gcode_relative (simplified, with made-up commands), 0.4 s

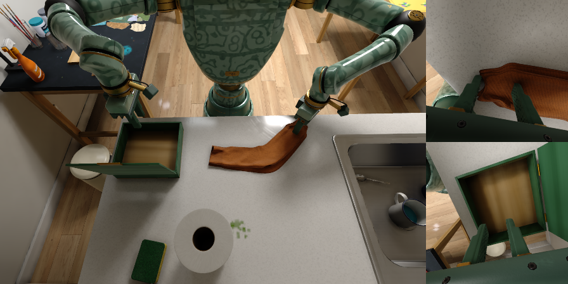R 498 -291 175, 1 1 -100, 100 -7 1, 30. L 426 235 16, 6 -5 -100, 71 -69 8, 49. Base. Camera 858 -59 662, -50 -3 -87, 0 100 -3

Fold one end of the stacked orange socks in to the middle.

T2 G91 G1 X7.1 Y-6.8 Z3.8 A-1.9 B-1.8 C0.0 S30.1
